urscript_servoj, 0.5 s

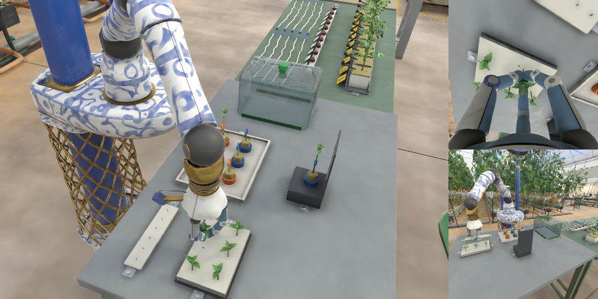R joints 38 47 2 85 -2 48 -124, 491 -318 64, -1 0 -100, 2 100 0, 0, tips 0 -8 146, 6 4 146, -7 4 146. Torso joints 590. Base. Camera 726 -745 719, -32 69 -65, 90 43 3
servoj([0.6565, 0.8173, 0.0355, 1.4836, -0.0420, 0.8447, -2.1597])
rq_move(255)
set_thumb([0.000, -0.008, 0.146])
set_index([0.006, 0.004, 0.146])
set_middle([-0.007, 0.004, 0.146])
set_torso([0.590])
set_base([0.000, 0.000, 0.0000])

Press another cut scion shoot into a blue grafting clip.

servoj([0.4777, 0.5924, 0.0079, 1.8026, -0.0087, 0.7512, -1.8423])
set_thumb([0.000, -0.005, 0.145])
set_index([0.003, 0.001, 0.144])
set_middle([-0.003, 0.001, 0.144])
